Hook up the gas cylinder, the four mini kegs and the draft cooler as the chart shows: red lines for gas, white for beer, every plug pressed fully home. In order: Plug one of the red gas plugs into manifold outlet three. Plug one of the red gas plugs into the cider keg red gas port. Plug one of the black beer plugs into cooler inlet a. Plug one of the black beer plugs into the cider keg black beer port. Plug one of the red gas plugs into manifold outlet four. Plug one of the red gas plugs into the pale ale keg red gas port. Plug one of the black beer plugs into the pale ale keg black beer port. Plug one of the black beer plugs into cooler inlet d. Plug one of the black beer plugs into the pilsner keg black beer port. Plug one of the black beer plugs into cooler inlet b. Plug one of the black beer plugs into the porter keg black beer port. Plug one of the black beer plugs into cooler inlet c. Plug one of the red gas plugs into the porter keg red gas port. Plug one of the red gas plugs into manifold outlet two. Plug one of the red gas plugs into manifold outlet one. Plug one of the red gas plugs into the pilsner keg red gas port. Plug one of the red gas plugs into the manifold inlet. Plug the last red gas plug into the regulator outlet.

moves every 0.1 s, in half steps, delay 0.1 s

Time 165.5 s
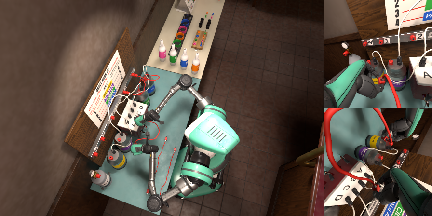C564 R439872412461560570440541431005t514534624i515562625m507545562r490543556l478542551e527829460 L434891365481590540597512519006t514470624i516442626m507455563r490458556l478458551e476865266

R396500458504468491500 L431500517534488498500
R394502472504470491500 L428506518533488499500
R396506488504470491500t506534484i507466482 L431512522531488499500
R409508508503476493500 L441516520527490499500
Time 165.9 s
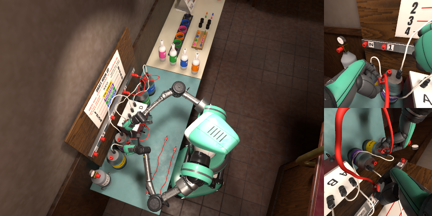C564 R418872404452562562460547422005t514534624i515562625m507545562r490543556l478542551e514831447 L420891369478579558595505530007t515470624i516442626m507455563r490457556l478458551e476868267

R426510519502482496500 L451514516522490499500e496512514
R450506524503488499500 L466510513517492501500
R469502521503492499500 L478506510511496500500
R485500513 L491504505
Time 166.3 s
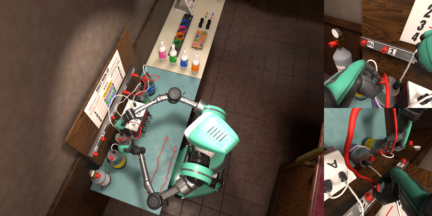C564 R404873407447563557471550418005t514534624i516562625m507545562r490543556l478542551e508835437 L410894373475570567593500536007t515470624i516442626m507455563r490457556l478458551e476872270

L497500501502498501500
hold
hold
hold
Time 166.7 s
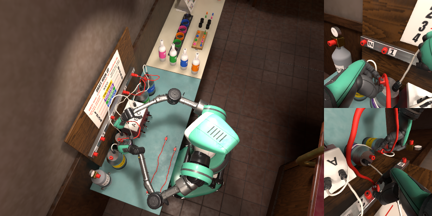C564 R403873408446563557472550418005t515534624i516562625m507545562r490543556l478542551e507836436 L409894373474569568593499536007t515470624i516442626m507455563r490457556l478458551e476872271

hold
hold
R502498501 Lt508463483
hold
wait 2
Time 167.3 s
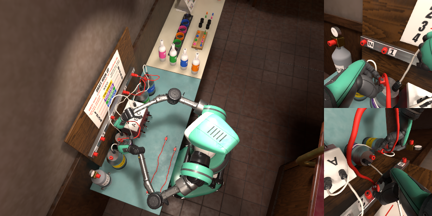C564 R403873408446563557472550418005t515534624i516562624m507545562r490543556l478542551e507836436 L409894373474569568593499536007t516470624i516442626m507455563r490457556l478458551e476872271

hold
hold
hold
hold
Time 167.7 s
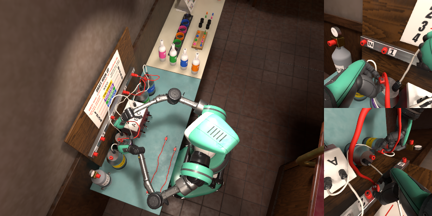C564 R403873408446563557472550418005t515534624i516562624m507545562r490543556l478542551e507836436 L409894373474569568593499536007t517470624i516442626m507455563r490457556l478458551e476872271

hold
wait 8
Rt507535483i507467483
hold
Lt504463483i507536480
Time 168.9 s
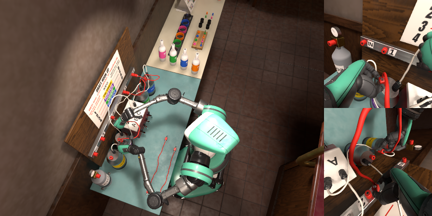C564 R403873408446563557472550418005t516534624i515562624m507545562r490543556l478542551e507836436 L409894373474569568593499536007t517470624i516442626m507455563r490457556l478458551e476872271

hold
Rt504535483
hold
hold
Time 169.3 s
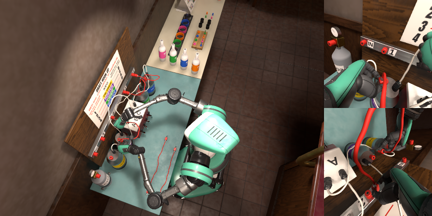C564 R403873408446563557472550418005t518534624i515562624m507545562r490543556l478542551e507836436 L409894373474569568593499536007t516470624i516442626m507455563r490457556l478458551e476872271

hold
Rt502535483
hold
hold
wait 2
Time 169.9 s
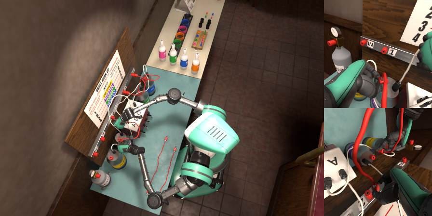C564 R403873408446563557472550418005t517534624i515562624m507545562r490543556l478542551e507836436 L409894373474569568593499536007t516470624i516442626m507455563r490457556l478458551e476872271

hold
hold
hold
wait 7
Rt502534483
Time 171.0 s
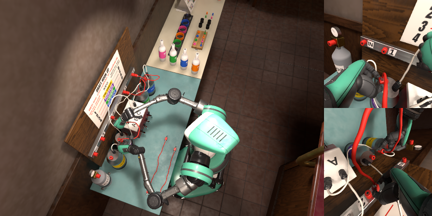C564 R403873408446563557472550418005t516534624i515562624m507545562r490543556l478542551e507836436 L409894373474569568593499536007t516470624i516442626m507455563r490457556l478458551e476872271

hold
hold
hold
hold
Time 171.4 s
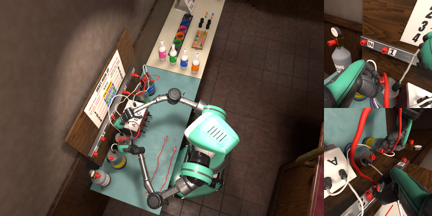C564 R403873408446563557472550418005t515534624i515562624m507545562r490543556l478542551e507836436 L409894373474569568593499536007t516470624i516442626m507455563r490457556l478458551e476872271

hold
hold
hold
hold
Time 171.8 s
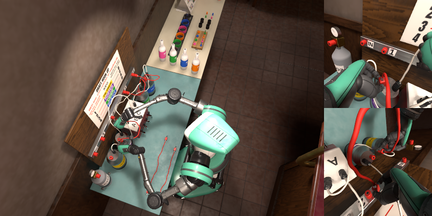C564 R403873408446563557472550418005t514534624i515562625m507545562r490543556l478542551e507836436 L409894373474569568593499536007t516470624i516442626m507455563r490457556l478458551e476872271

hold
hold
hold
hold
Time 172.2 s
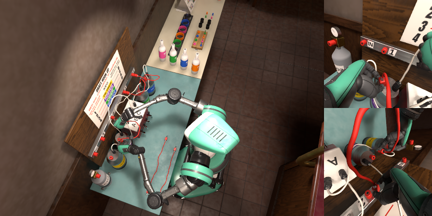C564 R403873408446563557472550418005t514534624i515562625m507545562r490543556l478542551e507836436 L409894373474569568593499536007t516470624i516442626m507455563r490457556l478458551e476872271

hold
Rt506534484
hold
hold
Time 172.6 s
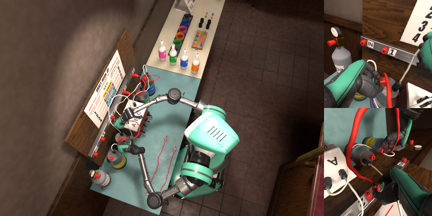C564 R403873408446563557472550418005t513534624i515562625m507545562r490543556l478542551e507836436 L409894373474569568593499536007t516470624i516442626m507455563r490457556l478458551e476872271

hold
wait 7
Rt507535484
hold
hold
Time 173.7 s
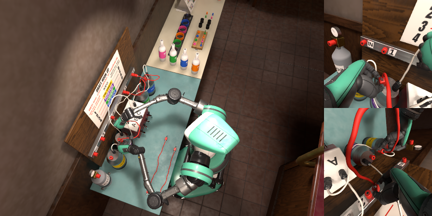C564 R403873408446563557472550418005t514534624i515562624m507545562r490543556l478542551e507836436 L409894373474569568593499536007t516470624i516442626m507455563r490457556l478458551e476872271

hold
hold
hold
hold
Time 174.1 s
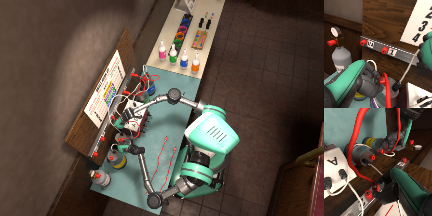C564 R403873408446563557472550418005t515534624i515562624m507545562r490543556l478542551e507836436 L409894373474569568593499536007t516470624i516442626m507455563r490457556l478458551e476872271

R503512508500502500500 L489500510
R505526518e506506516 L476502520498500499500
R506538527498504499500e505508518 L465504530497500501500
R503540528 L464508532496500500500
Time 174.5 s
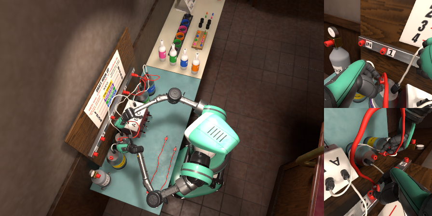C564 R403876410447563557471550418005t515534624i515562624m507545562r490543556l478542551e508836438 L406894375474569567593499536007t516470624i516442626m507455563r490457556l478458551e474873273

R500532524499504497500 L471510526
R496524518 L479514517497500501500
R491510509 L490514509
R489502504 L497512503t504462482i508538478
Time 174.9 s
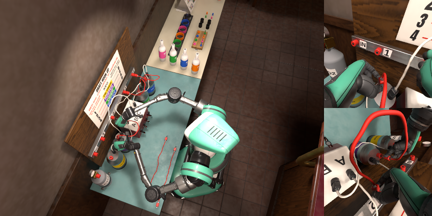C564 R403883415449564558470550419005t515534624i515562624m507545562r490543556l478542551e508839440 L401897380474571566593501536007t516470624i516442626m507455563r490457556l478458551e472873280

R488500503 L501514498
R487498505 L501516498
R487500505 L500518500
R488500503 L500518500
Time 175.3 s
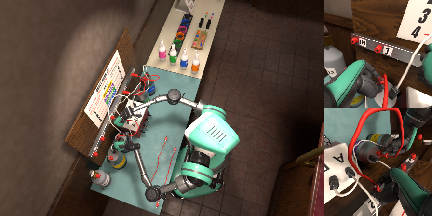C564 R400883416449564558470550419005t515534624i515562624m507545562r490543556l478542551e507840437 L401900380474570566593501536006t514470624i516442626m507455563r490457556l478458551e472875281

R492500503
hold
hold
hold
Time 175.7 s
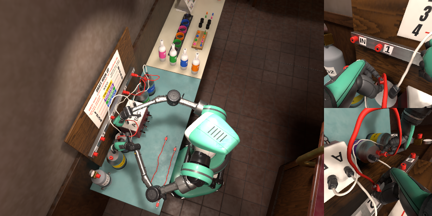C564 R399883416449564558470550419005t515534624i515562624m507545562r490543556l478542551e506840436 L401901380474570566593501536006t514470624i516442626m507455563r490457556l478458551e473875281

L498506499
R497500501
hold
hold
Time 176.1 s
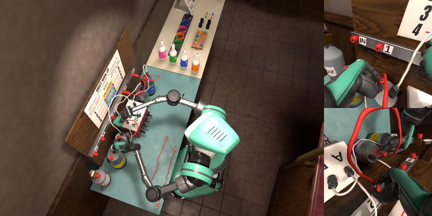C564 R399883416449564558470550419005t515534624i515562624m507545562r490543556l478542551e506840436 L401901380474570566593501536006t514470624i516442626m507455563r490457556l478458551e473876281

hold
L498506499
L498514499
L496524498
L496532498
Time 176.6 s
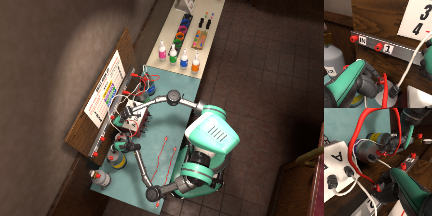C564 R399883416449564558470550419005t515534624i515562624m507545562r490543556l478542551e506840436 L401902380474570566593501536006t515470624i516442626m507455563r490457556l478458551e473876281

R495500502 L496538498
R486502507 L496538498e502506501
R475502513 L496534500e501502503
R471504516 L494534499
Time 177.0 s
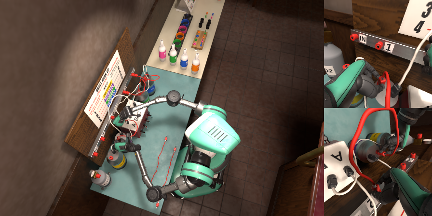C564 R398883416449564558470550418005t516534624i515562624m507545562r490543556l478542551e506841435 L401904380473569567593502536006t517470624i516442626m507455563r490457556l478458551e473877281

R474504515 L493534501
R475506517t503537481i507466483 L491534500
R474504519
hold
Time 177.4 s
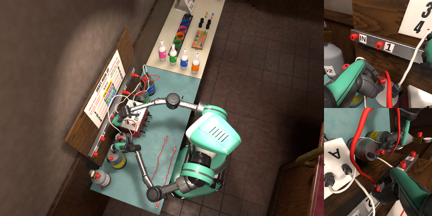C564 R396882417449564557471550418005t518534624i516562624m507545562r490543556l478542551e504841430 L401904380473569567593502536006t518470624i516442626m507455563r490457556l478458551e473876281

hold
hold
hold
hold
R491504509t501532484i505470486m500499501l500500501 L495516502t501466485i506534482m500500501l500500501
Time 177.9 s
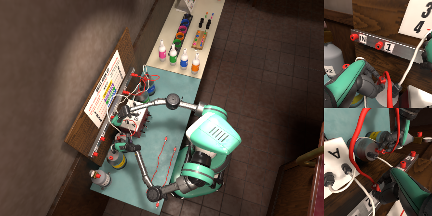C564 R396882417449564557471550418004t518534624i516562624m507545562r490543556l478542551e504842429 L401904380473569567593502536006t518470624i516442626m507455563r490457556l478458551e473876281

R501504503t499514494i502486495m499501503r500500503l501499504 L499502502t499484495i502514494m500500502r500500503l500500503
R504504502t498491499i500507500m499499506r500496506l501498506 L499500502t498506500i499490500m499500506r500502505l501502506
Rt498483500i499515501m500498509r500496507l501498507 Lt498514500i499481499m499501506r500503508l501502507
R501500503t498481500i499517501m500499505r500498506l500499503 Lt499515500i499479499
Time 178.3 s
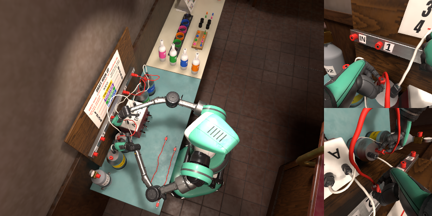C564 R396883417449564558470550418009t516531624i516564624m506545566r490541560l479540555e505841432 L400904381474570566593501536010t516472624i516439625m506455566r490458560l478459555e473876281

R501496498t499486501r500500504l500500502 L502498496t499512500i499485500m500500504r500501505l500501503
R499480487t500495500i500503500m500500504l500500502 L508496482t500504500i500496500m500500507r500500502
R503464477i500499500r500500502 L515494465497502501500m500500506r500500502
R522448461498508504500t500502500 L530490443491504500500t500498500
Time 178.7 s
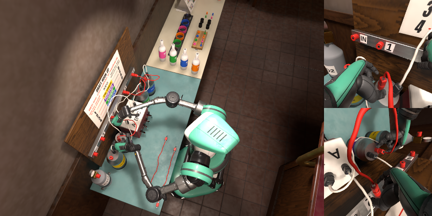C564 R396881416449564558470550419031t515515624i515579625m506544572r490540565l478540559e504840432 L401904379474571566593501536032t515485624i515421625m506456573r490460565l478461559e473876280

R548442451498516505500t500501500l501499501e520454529 L544484432483506499500i500501500
R577446451496524509500 L556478433476508500500i499501500m500500501
R598458463495528511500 L565474443470512500500m500501500
R608480489495532511500 L571482455465512500500e508470462
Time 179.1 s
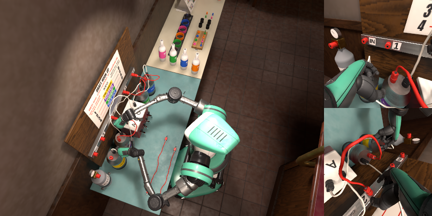C564 R407870407453562562458547422029t515516624i515578625m506543574r490540566l479539560e508832436 L411900366476578557595506531029t515484624i515423625m506456576r490460566l478461559e477872268

R608496518495536511500e552474569 L571488464463512499500m500500499e505470469
R603514544493536510500e560484573 L572500471464512497500
R599520557493534510500 L573504474466514498500i500499500
R597528563494532508500 L576510477465514500500
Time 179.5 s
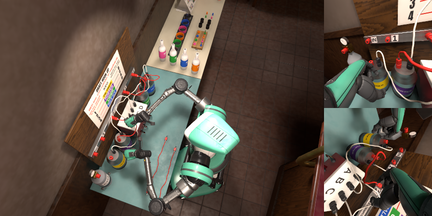C564 R428869412463561570437539432029t515516624i515577625m506543574r490540567l479539560e518827451 L425899358481590539597512521029t515484624i515423625m506457575r490460566l478461559e479866262

R596532560496532509500 L576512477465514500500
R594542559496534509500 L573514480463512499500
R591552556496536509500 L568516480463512499500
R586562552496536509500e550524540 L566518484463512499500
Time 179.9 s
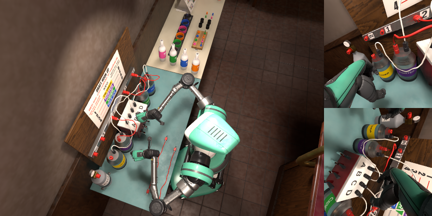C564 R448876424474561575421531447029t515516624i515577625m506543574r490540567l479539560e531830464 L440902352483597518598516509029t515483624i515423625m506456575r490460566l478461559e480865260

R583572546496534509500e543526532 L564522485465512500500e488500517
R579580540495534511500e535534524 L560528487465514500500
R574584535495534511500e528540521 L554532487465514500500
R569592531496532509500e518544514 L550544487463512499500
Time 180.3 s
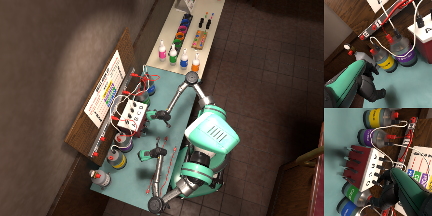C564 R465891432487563577409523466029t515516624i515577625m506543574r490540567l479539560e540835471 L452907348483598496598517496029t515483624i515423625m506456575r490460566l478461559e478866263

R567594528496532509500e516546514 L544550489463512499500
R565596527496532509500e511548509 L537558490465512500500
R563594526495532511500e510546507 L531564490465512500500
R565596527495532511500e509548504 L526574490465512500500
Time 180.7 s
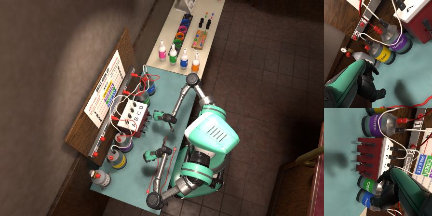C564 R479910438500565576402515487029t515516624i515577625m506543574r490540567l479539560e544844474 L460917345482595474598514484029t515483624i515423625m506456575r490460566l478461559e475869269

R565592527495532511500 L519576491465512500500
R565594527496532509500 L515580491465512500500
R563594526496530509500 L515584491465512500500
R562594523495530511500e509548495 L517586492467512501500e500530544
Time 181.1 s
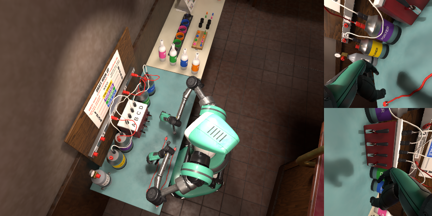C564 R492929444511567573401508508029t515516624i515577625m506543574r490540567l479539560e546855474 L464933342479586453596509472029t515483624i515423625m506456575r490460566l478461559e474876277

R559590520495528511500e503546493 L518584493470512500500e502530545
R549580513499524508500e496542489 L520574494474510499500e504528539
R538568504499520506500e492540488 L522564495478508499500
R524548500498514504500 L521544496486506498500
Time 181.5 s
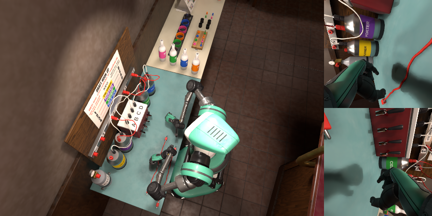C564 R503946447520570569404501526029t515516624i515577625m506543574r490540567l479539560e547864473 L468948340475574438593502464029t515483624i515423625m506456575r490460566l478461559e475882285

R514534498498508504500 L517528497493504497500
R508516497499504502500 L510512498
hold
R500500500
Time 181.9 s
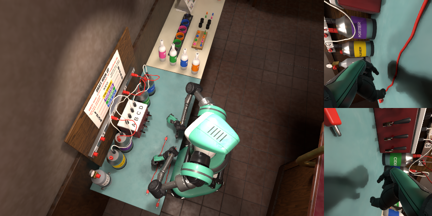C564 R506952447522571567405499532029t515516624i515577625m506543574r490540567l479539560e546869471 L471953340474572435592499462029t515483624i515423625m506456575r490460566l478461559e476885289

L500500500500500500500
hold
B500503500
B500512500
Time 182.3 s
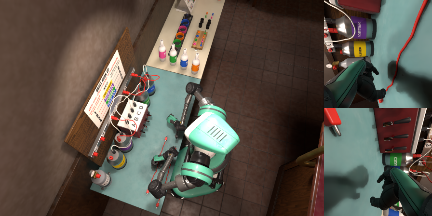C564 R506953447522571567405499532029t515516624i515577625m506543574r490540567l479539560e546869471 L471953340474572435592499462029t515483624i515423625m506456575r490460566l478461559e476885289

B500524500
L498500495 B500536500
B500546501
B500554501
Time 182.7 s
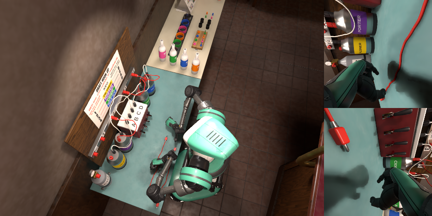C564 R503953437522571567405499532029t515516624i515577625m506543574r490540567l479539560e544869463 L468953330474571435592499462029t515483624i515423625m506456575r490460566l478461559e473885281

B500558501
B500558500
B500555500
B500549500
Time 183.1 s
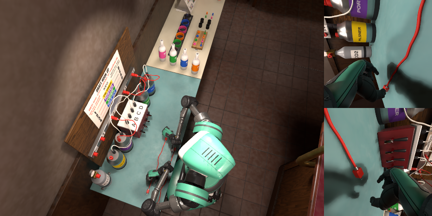C564 R495952415522571567405499532029t515516624i515577625m506543574r490540567l479539560e536869442 L460953308474572435593499462029t515483624i515423625m506456575r490460566l478461559e466885259

B500540501
B500528501
B500515500
hold
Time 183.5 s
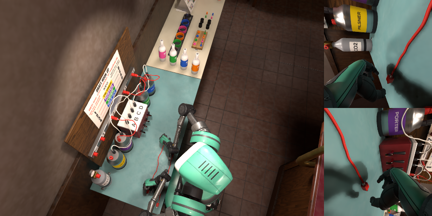C564 R490952400522570568405499531029t515516624i515577625m506543574r490540567l479539560e531869426 L455954293475572435593499462029t515483624i515423625m506456575r490460566l478461559e461885243

hold
hold
hold
hold
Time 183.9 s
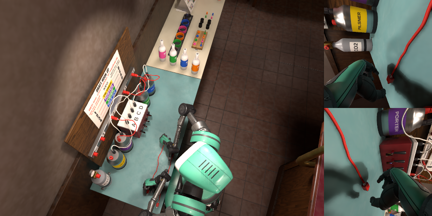C564 R491953401522571567405500532029t515516624i515577625m506543574r490540567l479539560e531869425 L456953294474572435593499462029t515483624i515423625m506456575r490460566l478461559e461885242

hold
hold
hold
hold
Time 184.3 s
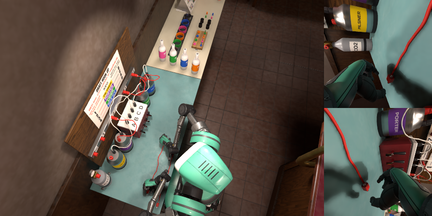C564 R491952401522571567405499531029t515516624i515577625m506543574r490540567l479539560e531869425 L455953294474572435593499462029t515483624i515423625m506456575r490460566l478461559e461885242

hold
R499518502500502500500t500503500i500496500 L498518499500494500500t500497500i500503500
R499536506500504500500t500505500i500495500 L496534500500490500500t500495500i500505500
R499544506i500495500 L495540502500490500500
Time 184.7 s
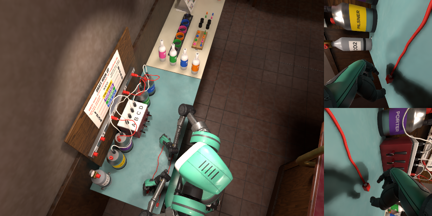C564 R491955401523571567405500532027t515517624i515576625m506543574r490540567l479539560e530869425 L455956293476572434594499465027t515482624i515424625m506456575r490460566l478461559e461886243

R498536504502502501500t500504500i500495500 L496534500500494500500t500496500i500504500
R499526502t500504500i500495500 L498524499t500497500i500504500
R500516500500500500500i500495500 L500514500t500497500i500504500
R500506500t500504500i500495500 L500506500t500497500i500504500
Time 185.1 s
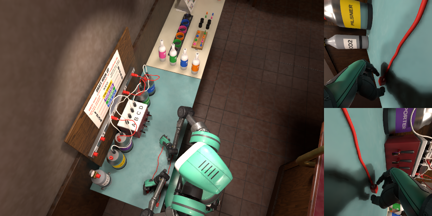C564 R490962402523570567406499534019t515522624i515570625m506543574r490540567l479539560e529874422 L455962294479571433595499468020t515478624i515429625m506457575r490460566l478461559e463890245

Rt500504500i500495500 Lt500497500i500504500
Rt500504500i500495500 L500500500t500496500i500504500
Rt500504500i500495500 Li500504500
Rt499504500i500495500 Lt500496500i500504500
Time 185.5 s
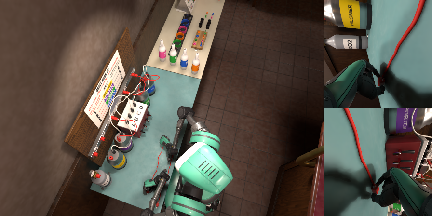C564 R490962402523570567406499534012t515527624i515564626m506543574r490540567l479539560e529874422 L455962294479571433595499468014t515474624i515433625m506457575r490460566l478461559e463890245

Rt499504500i500495500 Lt500496500i500504500
Rt499504500 Li500505500
R500496500t501513496i502487495m500500498r500501498l500500498 L500496500t500496500i500505500
R498480495501496498500t503526490i505474488m500500497r500500497l500500497 L501482503504498502500t500496500i500501500
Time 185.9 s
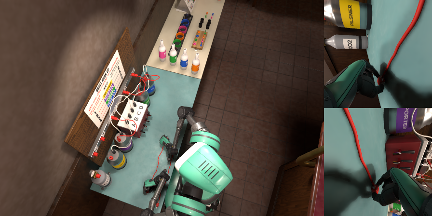C564 R490962402523570567406499533008t515529625i515561626m506543574r490540566l479539560e529874422 L455962294479572433595499468009t515470624i515437626m506457575r490460566l478461559e463890245

R492460488501492498500t505536483i507465480l501500497e497478507 L500466509510494502500t501488497i502512496m500500498r500500499
R481436478501486498500i507466481m500500497r500500497l501500497e495466511 L497446516519492502500t502474490i504525489m500500497r500500497l501499498
R471420472501480498500t505536483i507465481m500500497r500500497e495460511 L491436520525490502500t504465483i507535481
R459410469501476498500m500500497l501500497e493456510 L478434521529488504500m500500497r500500497l501499497
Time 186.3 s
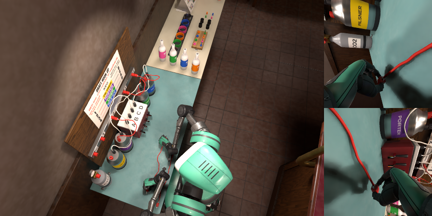C564 R488953399519570569404500527005t515531624i516559625m507544571r490540563l479539556e528870424 L454955296480577439596503472004t514467624i524439626m506456573r490460565l479461558e462888243

R451408467502474496500m500500497r500500497e490454509 L466442522529488504500t509467484i497535480m500500497r500500497
R443410466502472496500e487454505 L460448521530488502500t514468485m500500497r500500497l500500498
R439412466502472496500m500500497r500501497l500500498e486454502 L458450521530488502500t515467484i506535482m500500497r500500497l500500498
R439412466502472496500e487454501 L458452521531486503500
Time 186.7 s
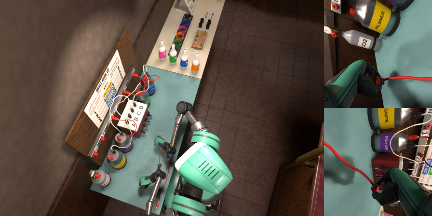C564 R477935392508569572400502508005t515532624i516560625m507544568r490540560l480539554e527861425 L448944301483588455598510482004t509467623i517440625m506456569r490460561l479460555e461884238

R440410467502474496500m500500497r500501498l500501498e488454501 L458452521531486505500t513465483i506534482m500500497r500500497l500499498
R445408467501474498500e491452500 L460450521531488505500
R449406466501472498500m500501497r500501498l500501499e496450500 L461452520531488505500t505465483m500500497r500499497l500499498
R454404466502472496500e499450502 L461452520531488503500
